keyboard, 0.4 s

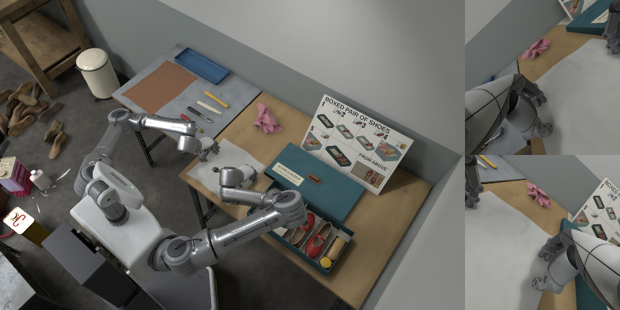R -10 1476 813, 0 100 -1, 66 1 75, 45, tips 14 20 135, 25 82 135, 6 82 135, -11 82 131. L -172 1474 958, 0 100 0, -66 0 -75, 45, tips 14 -20 134, 25 -81 135, 6 -81 135, -11 -82 131. Base. Camera 1493, -4 84 55, 100 4 0

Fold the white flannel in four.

R> a1 f4 thumb 0 -1 -1 L> f3
